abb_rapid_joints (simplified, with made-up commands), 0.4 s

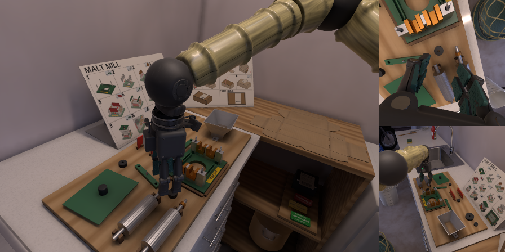R joints 122 21 59 100 -62 -69 15, 717 18 1016, 0 -1 -100, -77 64 0, 56. Torso joints 611. Base. Camera 519 312 1363, 40 -77 -50, -86 -50 9
MoveAbsJ [122.1,21.1,58.6,100.5,-62.1,-69.2,15.5], v10, fine, tool0;
g_MoveTo 56.0;
Set_torso [611.3];
Set_base [0.0,0.0,0.0];

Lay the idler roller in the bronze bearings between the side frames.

MoveAbsJ [117.4,17.0,63.4,95.4,-64.2,-71.7,-10.0], v150, fine, tool0;
Set_torso [610.2];
